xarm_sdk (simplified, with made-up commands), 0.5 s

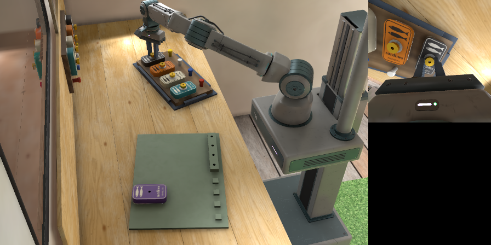R 501 -532 67, 0 0 -100, 70 -71 0, 22. Base. Camera 766 1181 1174, -17 -73 -66, -97 24 -1
arm.set_servo_cartesian([501.1, -531.6, 67.3, 179.8, -0.1, 44.8])
arm.set_gripper_position(174)
base.move(0.0, 0.0, 0.0)

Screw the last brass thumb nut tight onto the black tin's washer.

arm.set_servo_cartesian([502.7, -527.2, 66.6, 180.6, -0.1, -13.0])
arm.set_gripper_position(144)
base.move(0.2, 0.0, 0.0)
